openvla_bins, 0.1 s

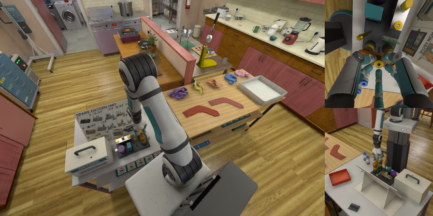R -173 181 947, 0 64 77, 31 -73 61, 31, tips 0 -24 147, 23 -7 146, 14 19 147, -14 19 147, -23 -7 146. Base. Camera 1018, 0 -64 -77

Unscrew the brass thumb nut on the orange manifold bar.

128 128 128 128 154 159 51 128 128 128 128 128 128 128 128 128 128 128 128 128 128 128 128 128 128
